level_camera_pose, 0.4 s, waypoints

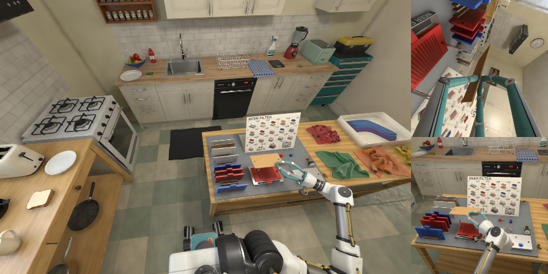R 438 784 380, -78 12 61, 1 -98 20, 0, tips 0 -9 199, 4 3 199, -4 3 199. Base. Camera 992, -1 79 61, 100 1 0
R609696345422512561501402520000t500500500i500500500m500500500 B500500500

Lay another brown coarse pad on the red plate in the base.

R620704339422496562504400498007t500512496i484491492m516491492
